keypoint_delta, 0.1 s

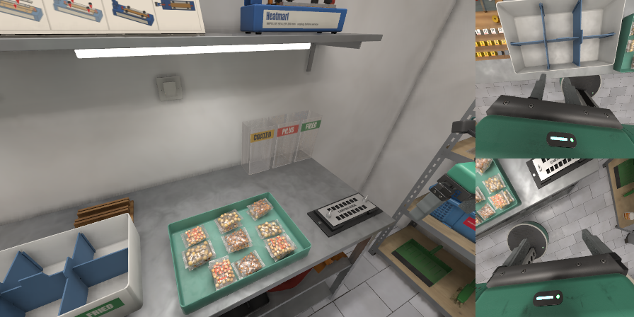R 424 307 265, -1 99 15, 99 -1 15, 110. L -504 315 116, -2 99 14, 99 -1 17, 36. Base. Head -9 34. Camera 1439, 0 57 83, 100 -1 0

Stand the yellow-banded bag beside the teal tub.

R505502501500500500500501500 L505498501500500499500499500 B504459547
